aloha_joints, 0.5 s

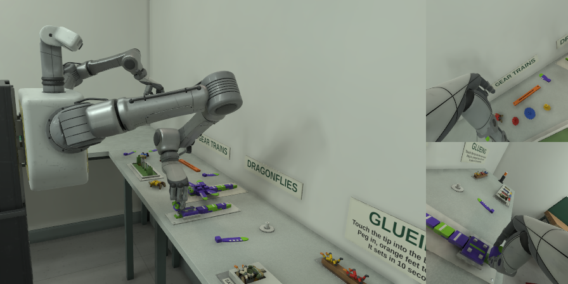R joints 100 46 -111 123 -87 91 8, 396 -209 53, 0 0 -100, -12 -99 0, 12, tips 15 30 133, 17 67 135, 7 49 67, -11 47 60. L joints 62 95 -36 111 -92 77 -144, 536 364 305, 0 0 -100, -100 0 0, 73, tips 9 10 133, 16 -112 134, 6 -47 80, -11 -44 72. Torso joints 660. Base. Camera -75 -1167 545, 51 82 -25, 85 -52 4
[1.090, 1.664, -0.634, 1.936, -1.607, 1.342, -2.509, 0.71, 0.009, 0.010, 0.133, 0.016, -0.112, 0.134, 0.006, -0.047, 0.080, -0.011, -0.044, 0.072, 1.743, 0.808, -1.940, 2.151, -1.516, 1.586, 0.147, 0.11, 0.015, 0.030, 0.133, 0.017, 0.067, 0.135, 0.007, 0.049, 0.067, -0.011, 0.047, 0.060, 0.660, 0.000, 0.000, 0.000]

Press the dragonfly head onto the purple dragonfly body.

[1.090, 1.664, -0.634, 1.937, -1.607, 1.344, -2.508, 0.71, 0.009, 0.010, 0.133, 0.016, -0.112, 0.135, 0.006, -0.047, 0.081, -0.011, -0.044, 0.072, 1.740, 0.804, -1.941, 2.148, -1.518, 1.586, 0.150, 0.00, 0.016, 0.049, 0.128, 0.020, 0.046, 0.128, 0.007, 0.049, 0.067, -0.011, 0.047, 0.059, 0.660, 0.000, 0.000, 0.000]
